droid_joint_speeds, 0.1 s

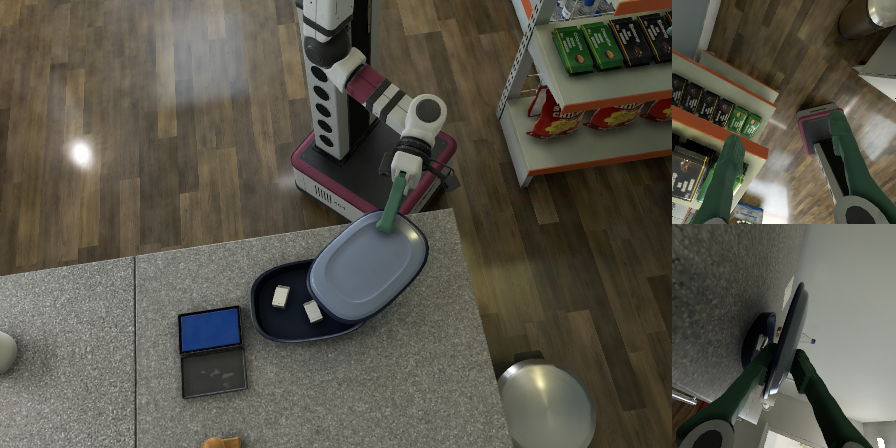R joints -9 7 89 -75 -70 7, 341 -466 84, 26 -95 -19, 5 -18 98, 15. L joints 52 6 63 11 -112 13, 562 212 126, 0 0 -100, 0 -100 0, 100. Torso joints 856. Camera 539 -814 997, -27 30 -91, 80 60 -4

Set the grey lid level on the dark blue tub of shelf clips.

[0.54, 0.17, -0.56, 0.28, -0.75, 0.17, 1.00, 0.00, 0.00, 0.00, 0.00, 0.00, 0.00, 0.00, 0.000]
